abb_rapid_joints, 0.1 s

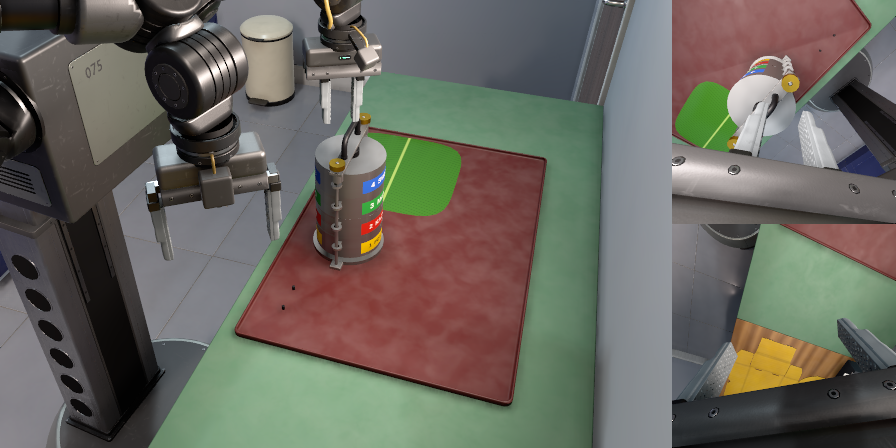R joints 147 30 -125 117 -66 41 -140, 441 -241 361, 0 0 -100, 76 65 0, 110. L joints 136 18 -113 117 -63 36 -48, 432 125 323, -1 0 -100, -83 -55 0, 34. Torso joints 739. Base. Camera 789 -718 867, -30 70 -64, 92 40 1
T_ROB_R: MoveAbsJ [146.7,30.1,-124.9,117.3,-66.2,40.8,-139.5], vmax, fine, tool0;
T_ROB_R: g_MoveTo 110.0;
T_ROB_L: MoveAbsJ [136.4,17.9,-113.3,116.9,-62.6,36.0,-47.9], vmax, fine, tool0;
T_ROB_L: g_MoveTo 34.3;
Set_torso [739.1];
Set_base [0.0,0.0,0.0];

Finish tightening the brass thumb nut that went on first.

T_ROB_L: MoveAbsJ [138.5,20.9,-111.5,116.4,-66.9,39.1,-23.6], vmax, fine, tool0;
